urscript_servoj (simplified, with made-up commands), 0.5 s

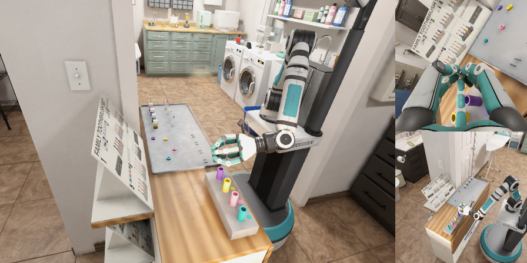R joints -53 21 121 -93 67 -24, 554 272 131, 90 -33 -28, -16 36 -92, 24, tips 0 -18 145, 14 -5 146, 13 17 146, -13 16 146, -12 -4 146. Torso joints 574. Base. Camera 902 851 632, -35 -77 -53, -93 37 9
servoj([-0.9238, 0.3647, 2.1096, -1.6160, 1.1666, -0.4114])
rq_move(216)
set_thumb([0.000, -0.018, 0.145])
set_index([0.014, -0.005, 0.146])
set_middle([0.013, 0.017, 0.146])
set_ring([-0.013, 0.016, 0.146])
set_little([-0.012, -0.004, 0.146])
set_torso([0.574])
set_base([0.000, 0.000, 0.0000])

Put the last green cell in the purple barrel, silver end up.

servoj([-0.9370, 0.3519, 2.2183, -1.8972, 1.1974, -0.5489])
rq_move(223)
set_thumb([0.000, -0.017, 0.145])
set_index([0.009, -0.005, 0.143])
set_middle([0.010, 0.016, 0.145])
set_ring([-0.010, 0.016, 0.145])
set_little([-0.006, -0.004, 0.143])
set_base([0.000, 0.000, -0.0001])
